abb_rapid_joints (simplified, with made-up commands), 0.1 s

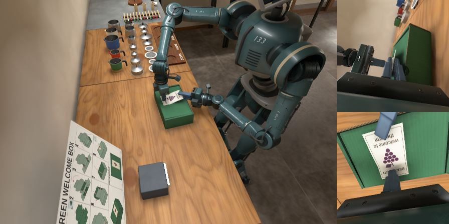R joints 96 27 -122 90 -81 63 -119, 470 -136 866, -6 -1 -100, 3 100 -1, 0. L joints 14 16 -73 102 121 32 -6, 376 -128 873, 74 -67 -10, -13 0 -99, 7. Torso joints 424. Base. Camera 692 709 1685, -19 -66 -73, -95 30 -2
T_ROB_R: MoveAbsJ [95.7,26.6,-121.7,89.7,-81.1,63.1,-119.3], v10, fine, tool0;
T_ROB_R: g_MoveTo 0.0;
T_ROB_L: MoveAbsJ [14.4,16.2,-73.3,102.4,120.7,31.9,-5.9], v10, fine, tool0;
T_ROB_L: g_MoveTo 7.3;
Set_torso [424.5];
Set_base [0.0,0.0,0.0];

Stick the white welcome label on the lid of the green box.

T_ROB_R: MoveAbsJ [95.2,26.4,-121.8,89.2,-81.0,63.0,-119.7], v20, fine, tool0;
T_ROB_R: g_MoveTo 1.0;
T_ROB_L: MoveAbsJ [14.7,16.4,-73.5,103.2,121.8,32.4,-6.9], v40, fine, tool0;
T_ROB_L: g_MoveTo 24.3;
